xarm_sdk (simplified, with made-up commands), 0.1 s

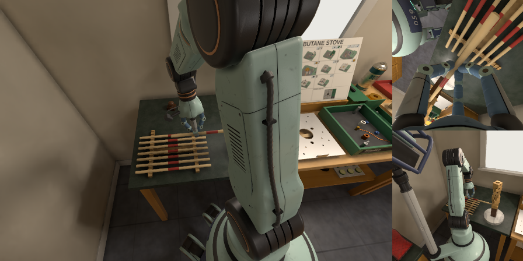R 275 -170 168, -27 7 -96, 69 -68 -24, 5, tips 0 -15 146, 5 6 143, -6 6 143. Base. Head -52 51. Camera 22 150 682, 39 -49 -78, -79 -62 0
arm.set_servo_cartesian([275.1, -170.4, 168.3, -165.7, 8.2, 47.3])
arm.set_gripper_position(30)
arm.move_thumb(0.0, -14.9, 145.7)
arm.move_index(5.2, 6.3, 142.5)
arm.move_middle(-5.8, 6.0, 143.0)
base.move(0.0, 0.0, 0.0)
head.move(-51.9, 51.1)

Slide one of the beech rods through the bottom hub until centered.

arm.set_servo_cartesian([271.2, -174.5, 168.6, -165.7, 8.3, 47.3])
arm.set_gripper_position(0)
arm.move_thumb(0.0, 1.7, 136.9)
arm.move_index(-7.0, -3.5, 133.5)
arm.move_middle(6.9, -3.6, 133.0)
base.move(-0.1, 0.0, 0.0)
